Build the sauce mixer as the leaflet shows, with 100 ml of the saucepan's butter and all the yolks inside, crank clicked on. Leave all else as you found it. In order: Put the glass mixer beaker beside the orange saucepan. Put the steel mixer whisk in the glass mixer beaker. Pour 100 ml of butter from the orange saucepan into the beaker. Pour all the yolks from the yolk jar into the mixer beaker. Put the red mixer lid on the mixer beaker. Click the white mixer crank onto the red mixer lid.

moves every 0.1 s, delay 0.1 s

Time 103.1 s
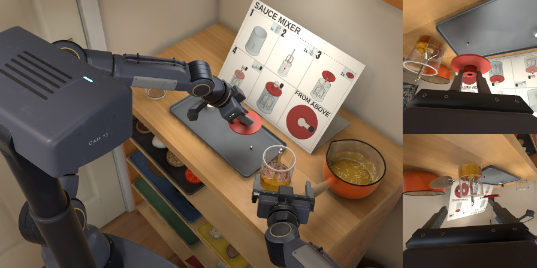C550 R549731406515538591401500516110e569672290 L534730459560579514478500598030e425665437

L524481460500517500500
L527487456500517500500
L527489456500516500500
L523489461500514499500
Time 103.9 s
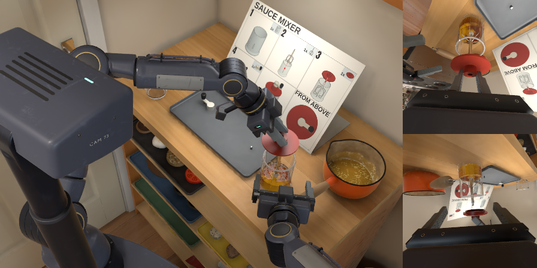C550 R549731406515538591401500517110e569672290 L553720429560579489518500598030e440669437

L499504498
L499503499
hold
hold
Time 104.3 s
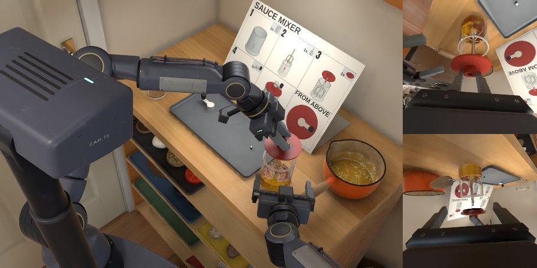C550 R549731406515538591401500517110e569672290 L554721428560579489519500598030e440669437

hold
hold
hold
hold
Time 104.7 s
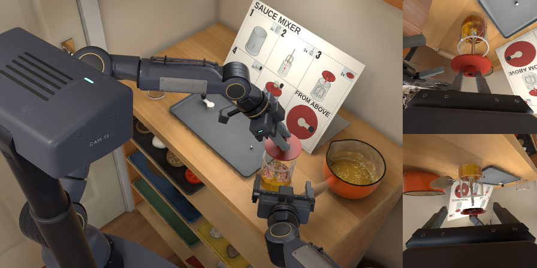C550 R549731406515538591401500517110e569672290 L554721428560579489519500598030e440669437

hold
L498500500
hold
L498499500
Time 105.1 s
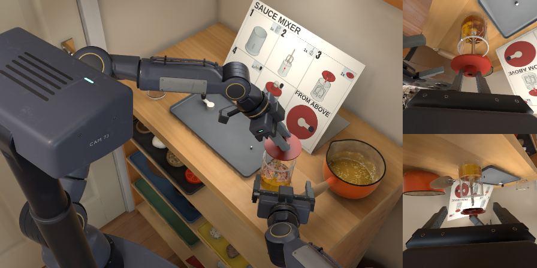C550 R549731406515538591401500517110e569672290 L553722428560579489519500598030e440669437

hold
hold
L499500500
L499501501
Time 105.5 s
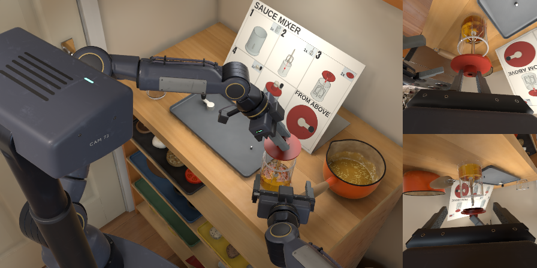C550 R549731406515538591401500517110e569672290 L553721428560579489519500598030e440669437

L499504501
L498507502
L498511501
L499512501
